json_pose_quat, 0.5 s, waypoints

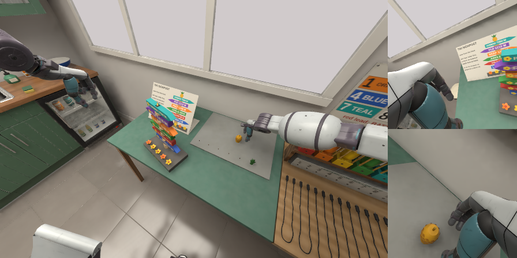R 785 -210 87, -1 1 -100, 100 -5 -1, 54, tips 21 21 153, 34 96 155, 9 95 154. L 510 568 438, 0 0 -100, -99 -17 0, 26, tips 22 -26 153, 22 -90 155, 9 -55 93. Base. Head 12 46. Camera 133 17 751, 68 15 -71, 22 -98 0
{"right": {"position": [0.785, -0.210, 0.087], "rotation": [0.006, -0.724, -0.689, 0.001], "gripper": 0.054, "thumb": [0.021, 0.021, 0.153], "index": [0.034, 0.096, 0.155], "middle": [0.009, 0.095, 0.154]}, "left": {"position": [0.510, 0.568, 0.438], "rotation": [0.001, 0.765, -0.644, 0.001], "gripper": 0.026, "thumb": [0.022, -0.026, 0.153], "index": [0.022, -0.090, 0.155], "middle": [0.009, -0.055, 0.093]}, "base": [0.000, 0.000, 0.000], "head": [0.218, 0.795]}

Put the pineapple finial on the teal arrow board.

{"right": {"position": [0.788, -0.171, 0.069], "gripper": 0.053}, "head": [0.217, 0.795]}
